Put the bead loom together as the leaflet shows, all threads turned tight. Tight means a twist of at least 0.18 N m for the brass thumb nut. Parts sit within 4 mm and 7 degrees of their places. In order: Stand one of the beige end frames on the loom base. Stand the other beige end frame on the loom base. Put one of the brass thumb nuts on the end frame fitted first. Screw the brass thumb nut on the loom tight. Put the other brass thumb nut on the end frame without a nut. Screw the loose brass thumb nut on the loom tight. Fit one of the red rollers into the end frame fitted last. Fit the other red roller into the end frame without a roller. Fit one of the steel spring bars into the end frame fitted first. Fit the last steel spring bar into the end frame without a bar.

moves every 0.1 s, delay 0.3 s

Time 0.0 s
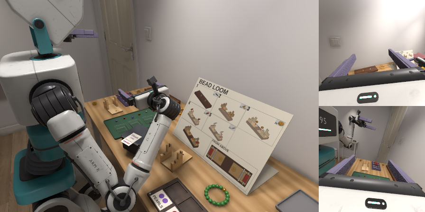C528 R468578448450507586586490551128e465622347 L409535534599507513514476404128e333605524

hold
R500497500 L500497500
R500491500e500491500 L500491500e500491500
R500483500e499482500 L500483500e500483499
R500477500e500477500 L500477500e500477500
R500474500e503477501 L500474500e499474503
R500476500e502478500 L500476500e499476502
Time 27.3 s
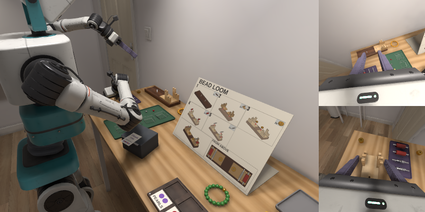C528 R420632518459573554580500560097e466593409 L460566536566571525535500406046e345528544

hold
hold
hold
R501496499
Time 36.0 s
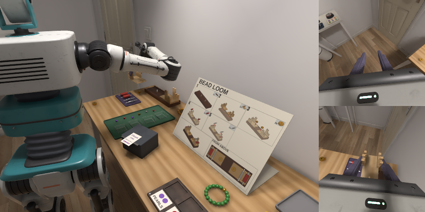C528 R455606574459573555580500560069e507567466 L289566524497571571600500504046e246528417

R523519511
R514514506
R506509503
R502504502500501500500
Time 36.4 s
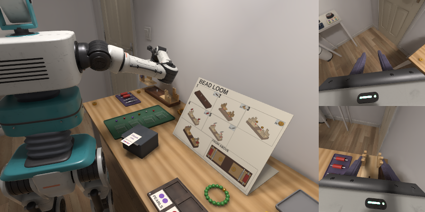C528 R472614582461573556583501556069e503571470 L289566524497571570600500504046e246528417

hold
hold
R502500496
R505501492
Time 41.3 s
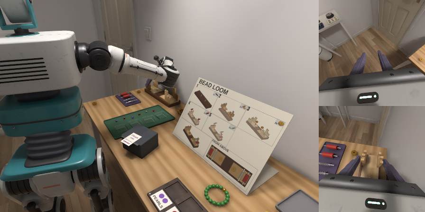C528 R481627577463574556584500555088e505573464 L289566524497571570600500504046e246528417

R500488500
R500481500
R500477500
R500476500e503493499
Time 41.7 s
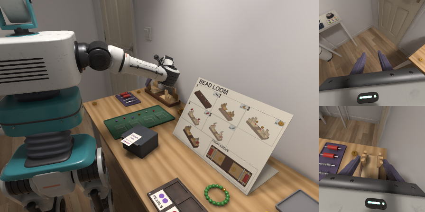C528 R481625577463574556584500555088e505572464 L289566524497571570600500504046e246528417

R500479500e502495500
R500486500e502494500
R500492500
hold
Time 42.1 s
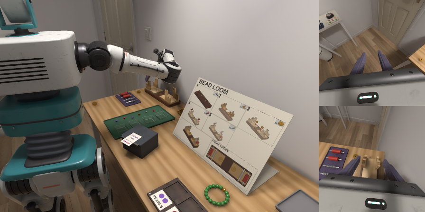C528 R481615577463574556584500555088e507568464 L289566524497571570600500504046e246528417

hold
hold
R497499500500498499488
R493498500498496499476
R487496501496494498500
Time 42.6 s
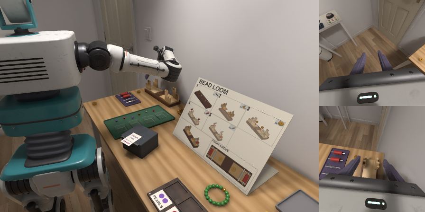C528 R481613577463574556584500555088e508566464 L289566524497571570600500504046e246528417

R481495501495491496474
R477493500494488494500
R473492500493486494490
R473494501493486493500
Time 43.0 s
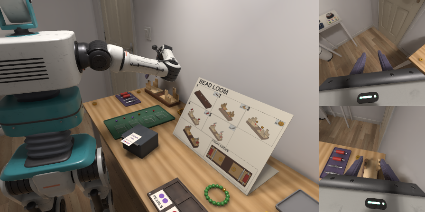C528 R478612577461576552580500559064e506567467 L289566524497571570600500504046e246528417

R473498501493486492500
R476502500493486491500
R480507500493487490500
R484512499493488489500
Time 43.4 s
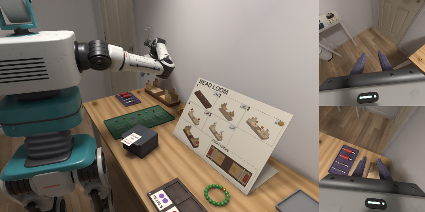C528 R467609577460584536567500574042e499567479 L289566524497571570600500504046e246528417

R487516499493488489500
R492519499494489488500
R496521499494489487500
R498522498494489487500
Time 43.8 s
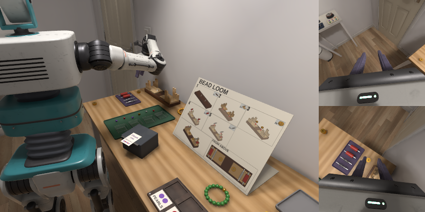C528 R458612577468593519551500586042e489566491 L289566524497571570600500504046e246528417

R499521499495490487500
R501519499496491489500
R502515499498492491500
R502511499499494493500
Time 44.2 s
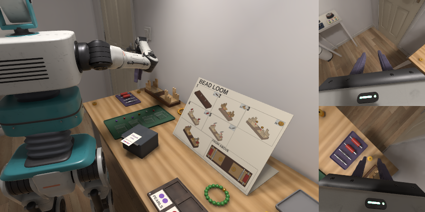C528 R455621576484599506535500594042e479566499 L289566524497571570600500504046e246528417

R501507500499496495500
R500503500
hold
hold
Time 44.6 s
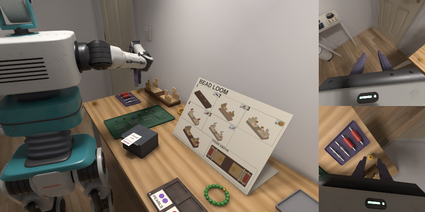C528 R456628576498600501523500597042e474566502 L289566524497571570600500504046e246528417

hold
R500501500
R500503499
R500506498
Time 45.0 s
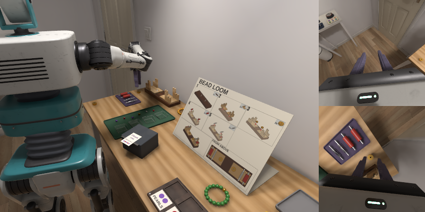C528 R456629576500600500522500598042e473566503 L289566524497571570600500504046e246528417

R500508497
R501513497
R501517497
R500519498
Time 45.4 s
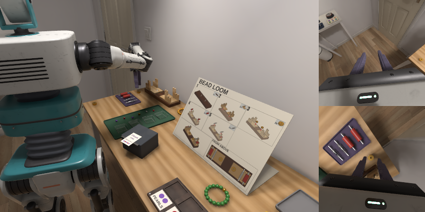C528 R456630575500600500522500597042e474567503 L289566524497571570600500504046e246528417

R500518499
R500513500
R500508500
hold
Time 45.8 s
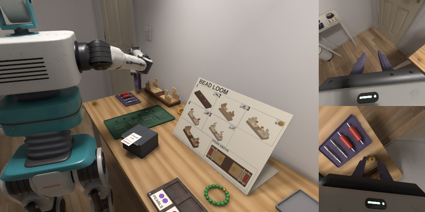C528 R456638574500600500522500598042e474569501 L289566524497571570600500504046e246528417

hold
R500500500500501500472
R500500500
R500500500500500500500
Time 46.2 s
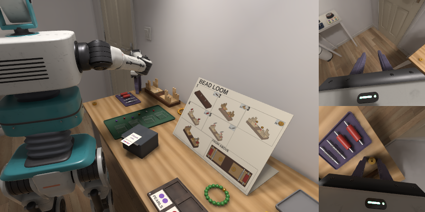C528 R456641574500600500522500597042e473571501 L289566524497571570600500504046e246528417

hold
hold
hold
hold
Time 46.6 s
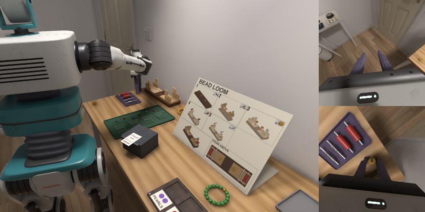C528 R456641574500600500523500597027e473571501 L289566524497571570600500504046e246528417

hold
R500495500
R499489499500500501500
R497480496501499503500
R495471492501499506500
R493462487502498510500e523496487
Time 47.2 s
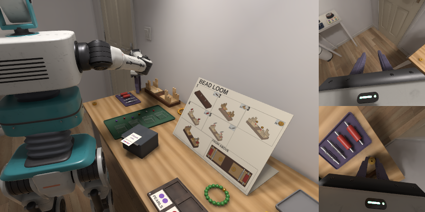C528 R456639574500600500523500597027e473570501 L289566524497571570600500504046e246528417

R492456482502497513500e526496483
R493454477502497515500
R495456475502497516500
R505463473502497515500
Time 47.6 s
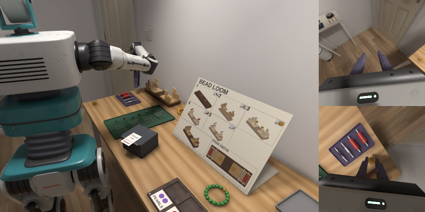C528 R454625570489599503520499598027e481568497 L289566524497571570600500504046e246528417

R517471472501497513500
R530483474500497508500
R540496477500497502500
R547507482499497497500
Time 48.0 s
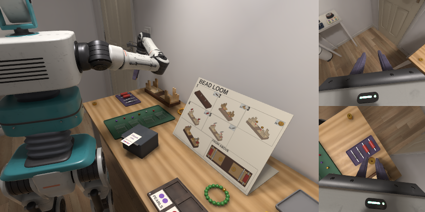C528 R454608559468594506516499599027e494565487 L289566524497571570600500504046e246528417

R552514486499497492500
R553519488498497487500
R553522488498497484500
R550525490498497484500
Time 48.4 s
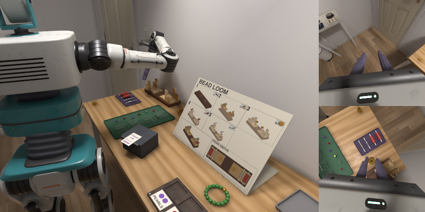C528 R473607549466594504511500599027e505559475 L289566524497571571600500504046e246528417

R545527491499498485500
R536526493499498487500
R526523495499499491500
R514517498500499495500
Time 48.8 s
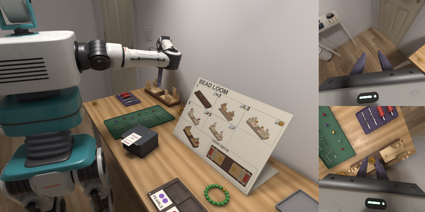C528 R495617545488599500507500600027e508555470 L289566524497571570600500504046e246528417

R506511499
R502504500500500499500
hold
hold
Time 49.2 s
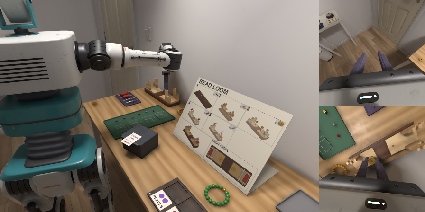C528 R505626543499600500505500600027e509555469 L289566524497571570600500504046e246528417

hold
R497501500
R495503499
R494504499
R494503500501500500500
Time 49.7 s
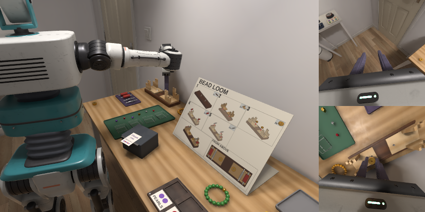C528 R505627543500600500505500600027e509555469 L289566524497571570600500504046e246528417

R497503500
R500503500
R502503500
R502503500
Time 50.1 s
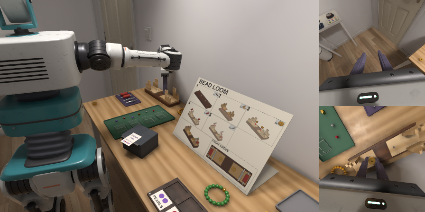C528 R503628543500600500505500600027e509556468 L289566524497571570600500504046e246528417

R501503500
R501503500
R500505500
R500507500
